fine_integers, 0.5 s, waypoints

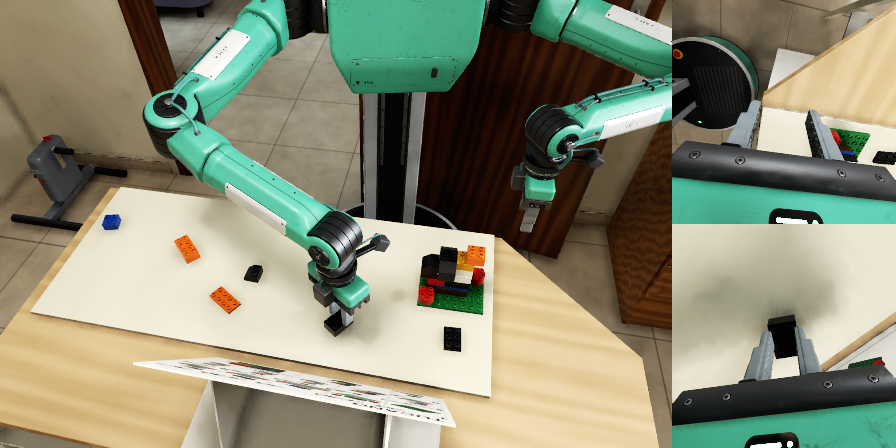R 653 -134 55, 0 1 -100, 72 70 1, 25. L 459 237 110, 1 0 -100, 98 -18 1, 52. Base. Camera 1188 -89 877, -68 -5 -73, -3 100 -5
65314,-13431,5478,-12255,-28893,-163,2459,45937,23659,11044,24040,20128,74,5159,0,0,0

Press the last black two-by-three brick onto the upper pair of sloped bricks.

60894,-1619,14781,-19794,-24348,-132,0,45896,23681,11049,24036,20125,74,5159,0,10,2
